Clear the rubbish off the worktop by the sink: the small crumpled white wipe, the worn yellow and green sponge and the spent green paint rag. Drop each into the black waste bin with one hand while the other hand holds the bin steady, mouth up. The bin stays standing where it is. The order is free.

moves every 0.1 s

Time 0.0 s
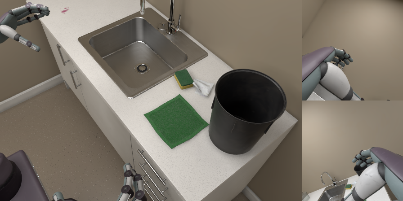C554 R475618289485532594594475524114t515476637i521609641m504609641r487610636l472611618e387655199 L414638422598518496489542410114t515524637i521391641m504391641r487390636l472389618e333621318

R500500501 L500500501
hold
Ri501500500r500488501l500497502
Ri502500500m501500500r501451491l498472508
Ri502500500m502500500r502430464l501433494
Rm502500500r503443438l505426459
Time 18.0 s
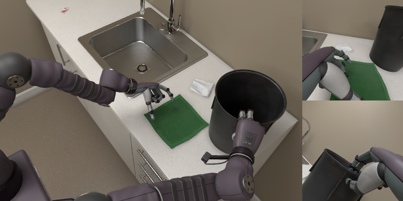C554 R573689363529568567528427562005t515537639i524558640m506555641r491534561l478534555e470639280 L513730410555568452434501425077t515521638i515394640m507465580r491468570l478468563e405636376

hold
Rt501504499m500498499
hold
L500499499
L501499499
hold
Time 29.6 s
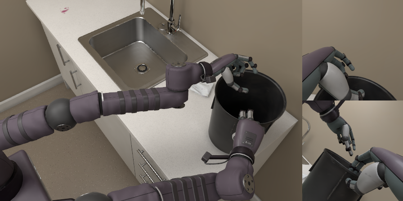C554 R574689364529568567528427562004t516537639i523558640m506555640r491534561l478534555e470639280 L580668394582553481453546425034t515493640i515423641m507465580r491468570l478469563e433670362

L471482539495495502500i500501500
L466492548493493503500
L464502552492492504500
L463513553491491505500
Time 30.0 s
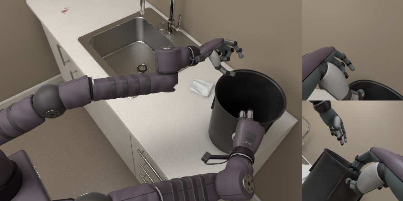C554 R573689364529568567528427562004t516537639i523558640m506555640r491534561l478534555e470639280 L571665410582555483457539418034t515493639i515424641m507465580r491468570l478469563e427659366

L463522552490491505500
L464529549489490505500e486484513
L466535546489489505500e489489512
L468541542489489506500e493494510
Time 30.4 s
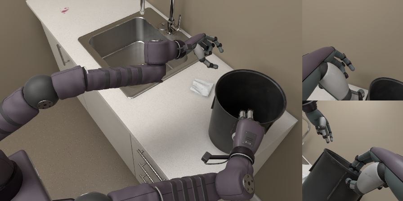C554 R574689364529568567528427562004t516537639i523558640m506555640r491534561l478534555e470639280 L560676427580558485465526410034t515493639i515424641m507465580r491468570l478469563e422652370

L470546537489489506500e497498507
L472550532489490506500e500503506
L473554528490490505500e503506503
L476557524491490505500e507511501
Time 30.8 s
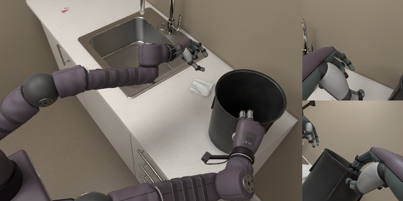C554 R574689364529568567528427562004t516537639i523558640m506555640r491534561l478534555e470639280 L551693438578561487475512404034t515493639i515424641m507465580r491468570l478469563e421652371

L478559521491491505500e510515500
L482560518492492504500e513520500
L485562516493493503500
L489559513495495502500
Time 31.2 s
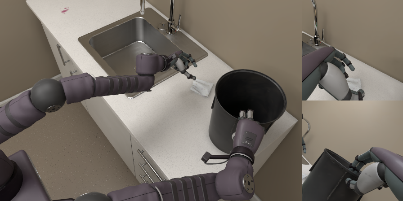C554 R573689364529568567528427562004t516537639i523558640m506555640r491534561l478534555e470639280 L546711444576563489483503402034t515493639i515424641m507465580r491468570l478469563e425657370

L493554509497497502500
L496546505
L498537502
L499523501
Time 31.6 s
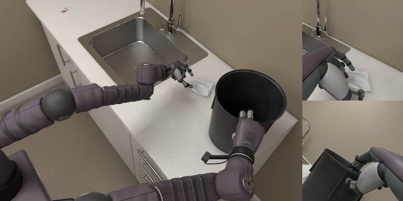C554 R574689364529568567528427562004t516537639i523558640m506555640r491534561l478534555e470639280 L545729446575565489485500401034t515493639i515424641m507465580r491468570l478469563e430666369

L499511500
L499503500
hold
hold
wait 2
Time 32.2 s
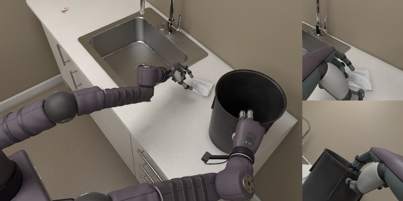C554 R574689364529568567528427562004t516537639i523558640m506555640r491534561l478534555e470639280 L545731446576565489485500401034t515493639i515424641m507465580r491468570l478469563e431669368

L511509506i500501500
L524520513t500494500i500507499m500500499r500500499l500500499
L531531517t500498500i500502500m499500500r499500500l501500500
L529533518t501492499i501509498m500500498r500500499l500500499
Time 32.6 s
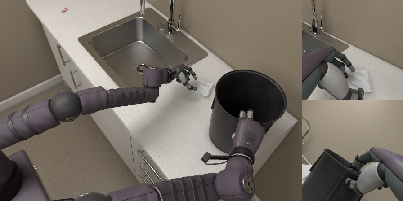C554 R574689363529568567528427562004t516537639i523558640m506555640r491534561l478534555e470639280 L552736449575565489485500401028t515489639i515428640m507465579r491468570l478469562e433678376

L521531514t500501500i500498500m500500501r500500501l500500501
L514528511m500500501
L506524508
L502519505e496537513
